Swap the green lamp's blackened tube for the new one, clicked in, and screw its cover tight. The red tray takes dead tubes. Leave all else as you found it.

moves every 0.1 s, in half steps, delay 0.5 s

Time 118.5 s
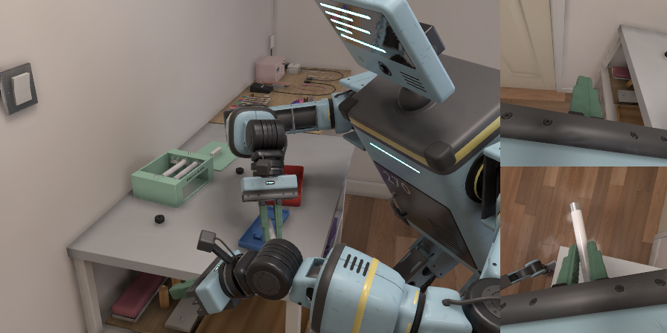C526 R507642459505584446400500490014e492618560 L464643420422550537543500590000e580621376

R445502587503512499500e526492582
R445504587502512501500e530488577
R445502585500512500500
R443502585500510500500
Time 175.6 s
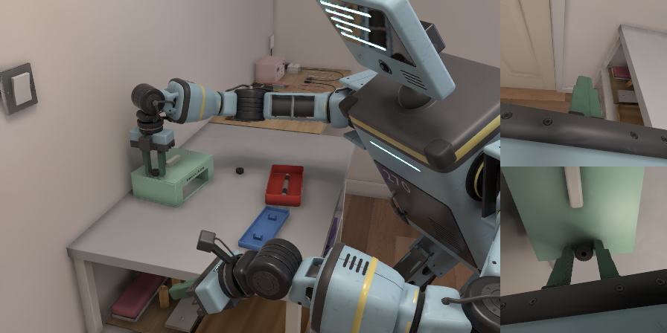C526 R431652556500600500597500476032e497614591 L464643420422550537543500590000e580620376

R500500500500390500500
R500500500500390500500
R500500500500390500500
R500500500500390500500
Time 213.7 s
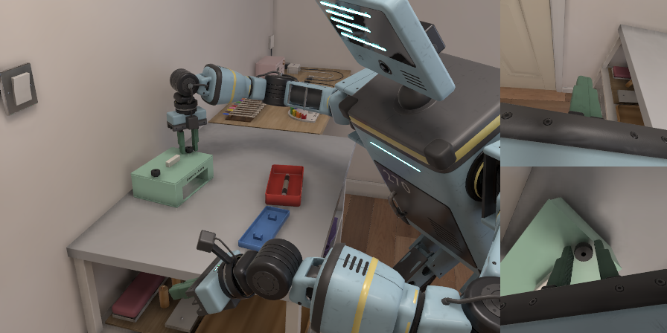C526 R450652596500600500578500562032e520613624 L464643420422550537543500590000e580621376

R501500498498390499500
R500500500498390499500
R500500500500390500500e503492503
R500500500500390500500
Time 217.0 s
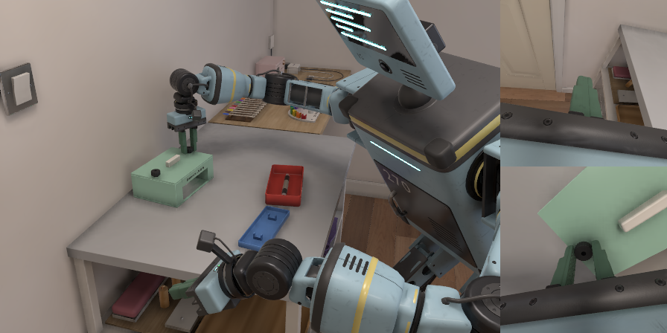C526 R450652596500600499418500443025e520611624 L464643420422550537543500590000e580620376

R500500500500612500500
R500500500500612500500
R499500502502610501500
R499500502502610501500
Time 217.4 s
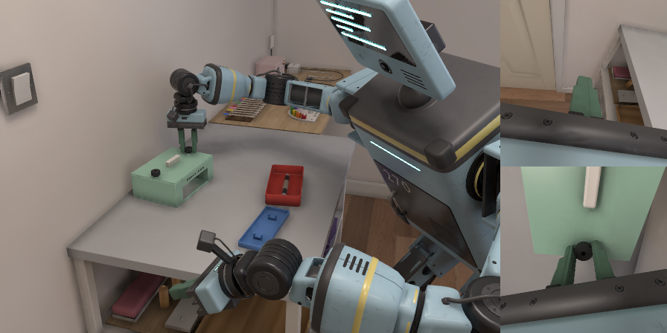C526 R450652596500600500403500522025e520611625 L464643420422550537543500590000e580620376

R499500502502610501500
R499500502503610499500e502496501
R499500502503610499500
R499500502503610499500
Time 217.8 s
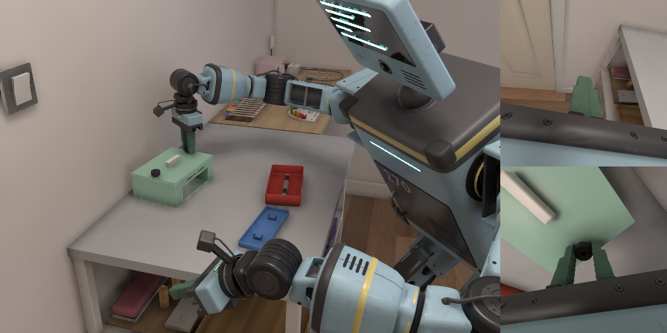C526 R450652596500600499452500588025e520612624 L464643420422550537543500590000e580620376

R499500502503610499500
R499500502503610499500
R499500502503610499500
R499500502503610499500
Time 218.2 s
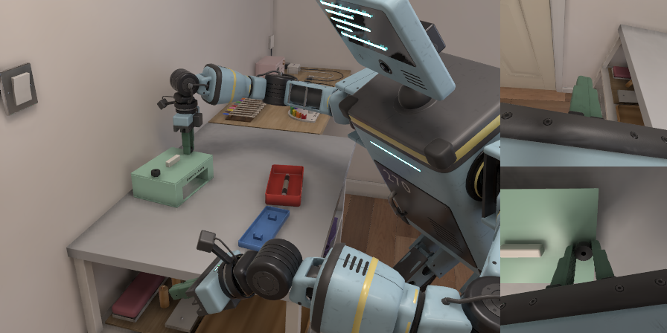C526 R450652596500600499542501591025e520612624 L464643420422550537543500590000e580621376

R500500500503610499500
R500500500503610499500
R500500500503604499500e502494501
R499500502500564500500
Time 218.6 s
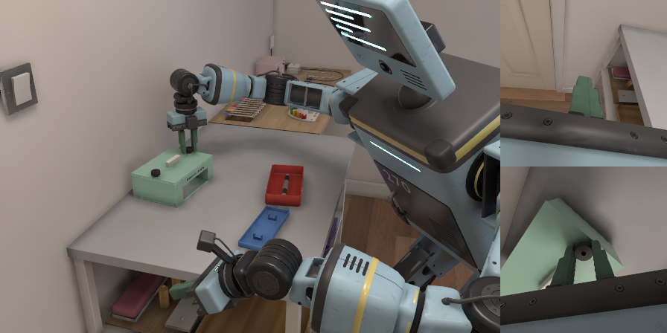C526 R450652596500600499592500540025e520612624 L464643420422550537543500590000e580621376

R499500502500522500500
hold
hold
R500500500500488500510
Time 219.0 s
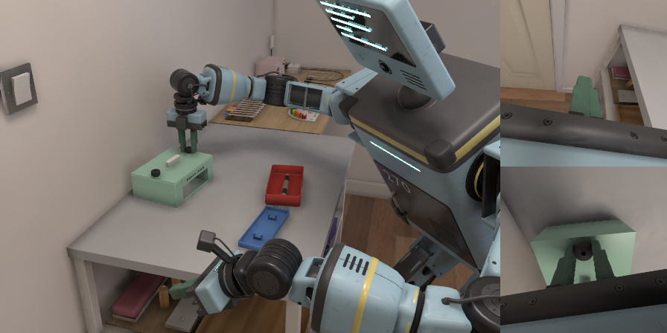C526 R450652596500600500591500459025e520613624 L464643420422550537543500590000e580620376

R499500502500472500507
R499500502500438500500
R500500500500408500500
R501502498500394500500
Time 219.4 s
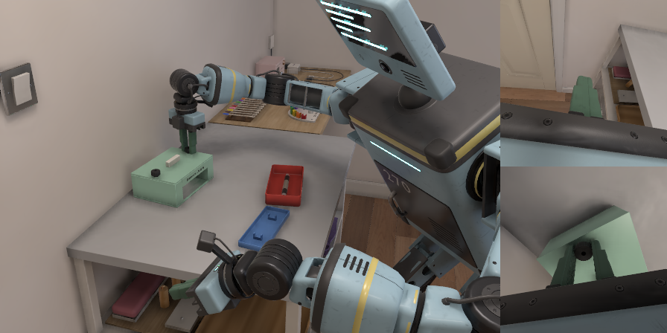C526 R450652596500600500576500435025e520612624 L464643420422550537543500591000e580620376

R501502498500390500500
R500500500500388500500
R500500500499390497500
R500500500499390497500
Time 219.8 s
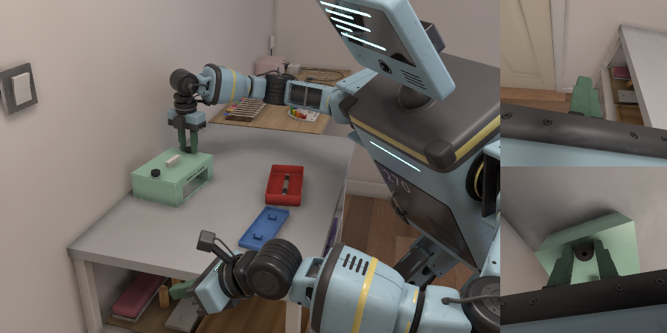C526 R450652597500600500589500455032e520612624 L464643420422550537543500590000e580620376

R500500500500390500500
R500500500499390502500
R500500500498390499500
R500500500500390500500e498494499
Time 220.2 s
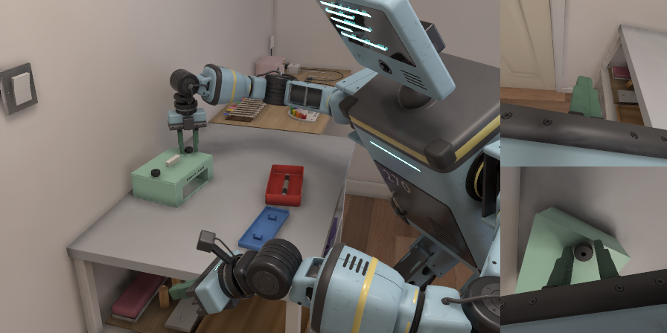C526 R450652596500600500594500535032e520612624 L464643420422550537543500590000e580620376

R500500500500390500500
R500498500498390499500
R500500500498390499500
R500500500500390500500
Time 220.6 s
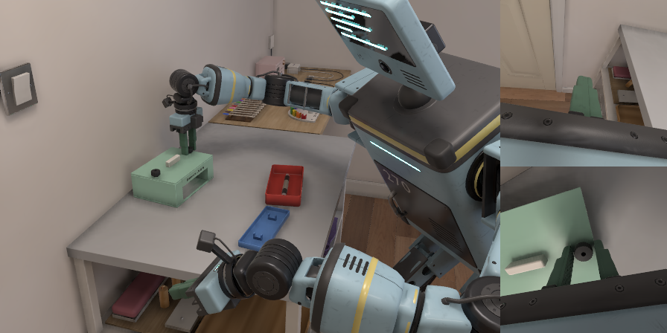C526 R450652596500600500537500593032e520612624 L464643420422550537543500590000e580620376

R500500500500390500500
R500500500498390499500
R500500500498390499500
R500500500500392500500e501492503
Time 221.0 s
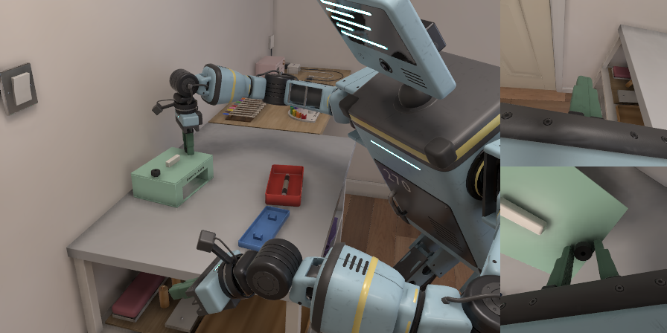C526 R450652596500600500456500590032e520612624 L464643420422550537543500590000e580620376

R500500500500392500500
R500498500498390499500
R500500500498390499500
R500502500500390500500
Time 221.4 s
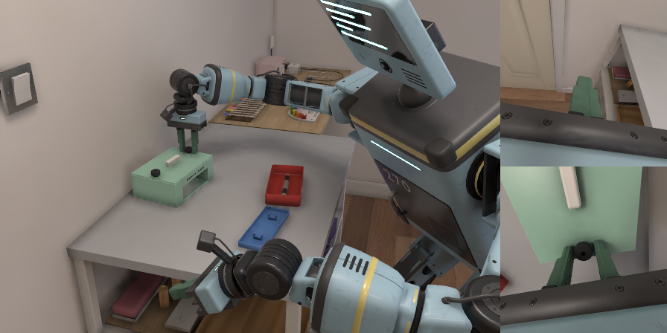C526 R450652596500600500404500528032e520612624 L464643420422550537543500590000e580620376

R500500500500390500500
R500500500500390500500
R500500500500398500500
R500500500500436500500
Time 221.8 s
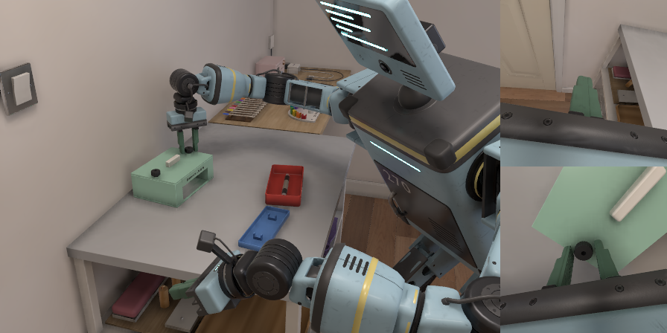C526 R450652596500600500414500448032e520611624 L464643420422550537543500590000e580620376

R500500500500476500500
hold
hold
R500500500500512500468
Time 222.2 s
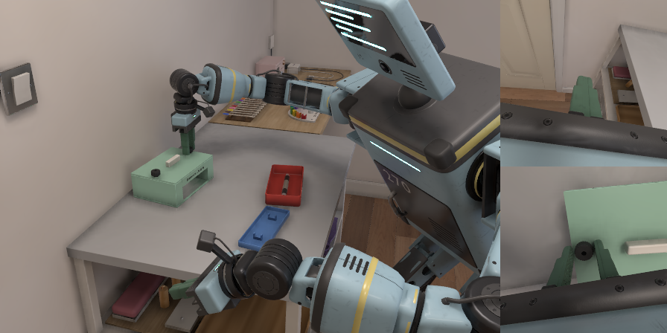C526 R450652596500600500490500400032e520612625 L464643420422550537543500590000e580620376

R500500500500528500500
R500500500500560500500
R499500502500590500500
R500500500500604500500e498496499
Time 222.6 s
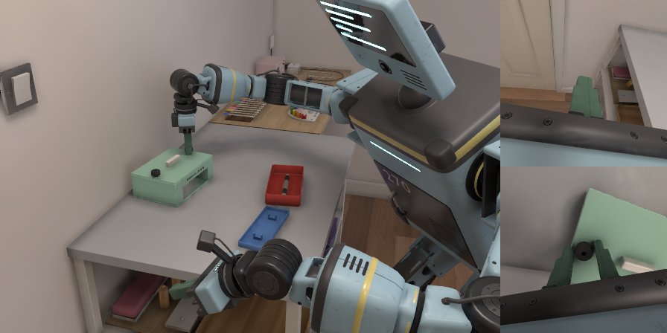C526 R450652596500600500510500400032e520612625 L464643420422550537543500590000e580620376

R500500500500606500500
R500500500500604500500
R499500502503604499500
R499500502503606499500
